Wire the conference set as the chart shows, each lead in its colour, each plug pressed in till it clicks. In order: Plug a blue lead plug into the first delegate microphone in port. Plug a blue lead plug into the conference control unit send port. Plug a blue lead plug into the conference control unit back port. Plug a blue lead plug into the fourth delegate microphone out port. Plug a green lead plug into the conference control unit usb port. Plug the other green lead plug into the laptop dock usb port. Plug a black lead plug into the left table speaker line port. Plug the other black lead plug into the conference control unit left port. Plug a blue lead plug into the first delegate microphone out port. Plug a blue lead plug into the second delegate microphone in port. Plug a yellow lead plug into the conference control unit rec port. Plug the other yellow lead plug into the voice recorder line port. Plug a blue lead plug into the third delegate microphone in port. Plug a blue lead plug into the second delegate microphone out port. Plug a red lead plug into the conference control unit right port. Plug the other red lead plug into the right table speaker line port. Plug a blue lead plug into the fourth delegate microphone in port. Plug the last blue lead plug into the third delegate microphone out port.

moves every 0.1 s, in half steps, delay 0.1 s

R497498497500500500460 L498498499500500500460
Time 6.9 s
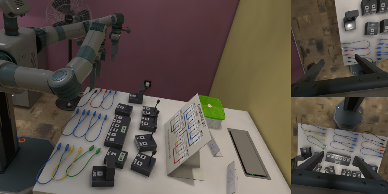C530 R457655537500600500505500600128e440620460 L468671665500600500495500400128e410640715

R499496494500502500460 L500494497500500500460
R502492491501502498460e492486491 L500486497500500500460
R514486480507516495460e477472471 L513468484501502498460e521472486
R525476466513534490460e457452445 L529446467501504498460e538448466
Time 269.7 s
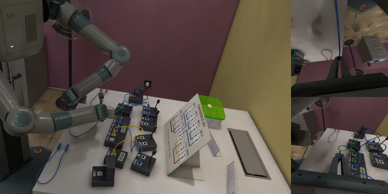C530 R471704544499558582600503500011e403655441 L428709577497559581400500496011e483628569

R518376494495524535500 L530340486503498503500e542386511
R519380490494530542500 L532346482499500504500
R520388485493534546500 L536358478490500510500
R520396482494538549500 L537370473481502513500
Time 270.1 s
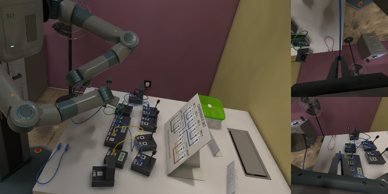C530 R475682543499560580596524484011e410644435 L434682574496560580400499496011e491608571

R519404480493542553500 L540384470472504519500
R519410477491544555500 L541396466465506523500
R518420471490546556500 L544408461457508527500
R518428465490548556500 L545418457450508529500
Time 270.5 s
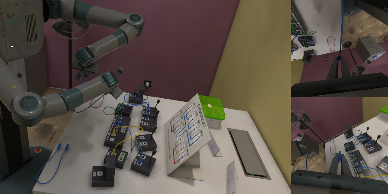C530 R479666539499564577576551459011e416632431 L441662568490573568401486500011e496587583

R515440466493546553500 L545432457449510525500
R514452467493542546500 L540446460452510521500
R507468475495530535500 L527464470466508513500
R504482483496520520500 L516478480480506509500
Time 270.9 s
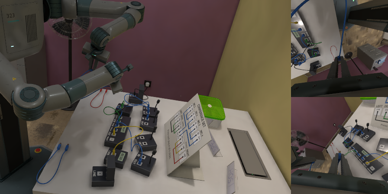C530 R482656533499567574543567440011e420622427 L449650561481588544404473512011e494575606

hold
L499496494496500502500
R497498497500500500500
hold
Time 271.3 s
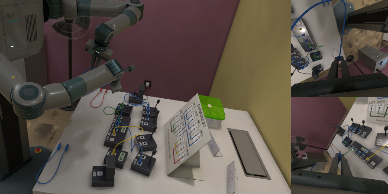C530 R483655532499568573535569437011e420619426 L451649559479590539406471515011e493574611

R497496500 L497498500
hold
hold
L497498497
L495498496
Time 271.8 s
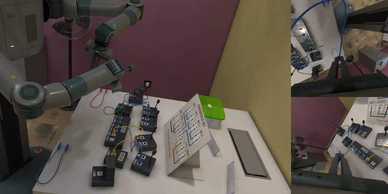C530 R483654532499568573535569437011e420619426 L451649560479590539405471515011e493574612

hold
hold
hold
B501500501
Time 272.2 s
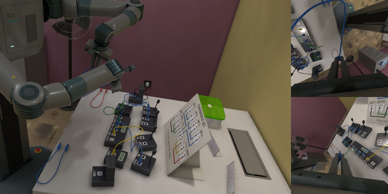C530 R483654532499568573535569437011e420619426 L450649559479590539405471515011e493574611

B505502510
B513506526
B522510543
R503502505499500502500 B529514556
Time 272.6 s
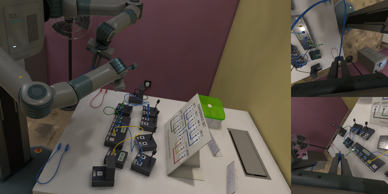C530 R486654538496568574539569439011e427619428 L452648564477590538405472510011e493574616

R503502505 B532516563
B533516565
L493496502 B530515560
B524512549
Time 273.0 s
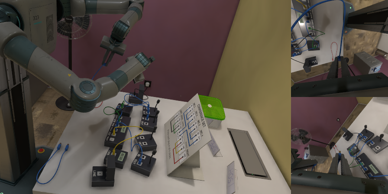C530 R501655565482568571549569446011e460619445 L463649584470590533405471492011e492574642

B516508534
B508503517
hold
hold
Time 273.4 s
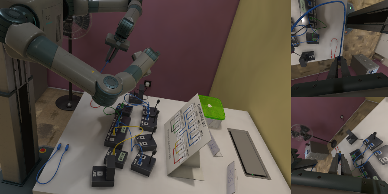C530 R504654578476568569553569450011e478619457 L465649594468590530406471485011e489574657

hold
hold
hold
hold
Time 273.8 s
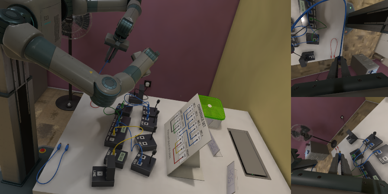C530 R504654577476568569553569451011e478619457 L465649593468590530405471485011e489574656

hold
hold
hold
hold
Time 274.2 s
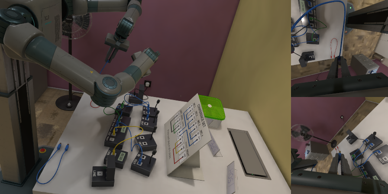C530 R504654578476568569553569451011e478619457 L465649593468590530405471485011e489574656

hold
hold
R498496496499502502500 L501496496497500500500
R502492491497508507500 L506492492490502500500
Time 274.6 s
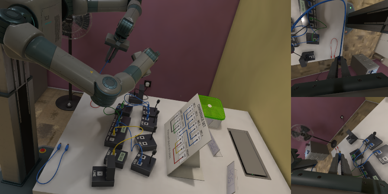C530 R504654578476568569553569451011e478619457 L465649594468590530405471485011e489574656

R508486484490520518500 L521482486477506499500
R516480474484532529500 L536474478462510500500
R522476464478544539500 L552470470446514497500
R527478455475552547500 L566470463435516494500
